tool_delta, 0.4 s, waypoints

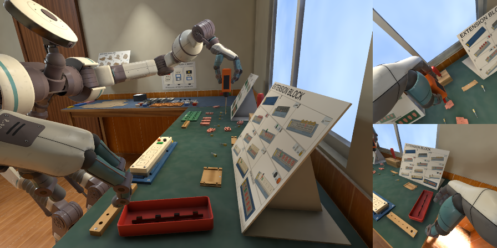R -168 175 260, -1 90 43, 100 0 1, 80, tips 21 8 153, 30 108 155, 6 108 155. L 188 62 924, -3 100 1, -97 -3 26, 36, tips 22 -28 153, 31 -85 154, 6 -85 154. Base. Camera 329, -2 28 96, 100 6 0

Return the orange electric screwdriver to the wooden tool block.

R500499500500500500501t500501500i500500500m500500500 L438424488501499500484t503468491i499518495m500510496 B500500500
